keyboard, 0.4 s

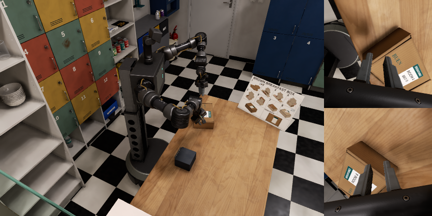R 255 1179 1235, 32 91 28, -73 42 -54, 23. L 299 1162 1567, 8 98 -20, 57 -21 -79, 22. Base. Camera 1305, -2 64 77, 100 3 0

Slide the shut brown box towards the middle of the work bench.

R> d1 f39 w20 k13 q32 l7 x23 L> a6 f51 s3 i1 e29 l11 x22
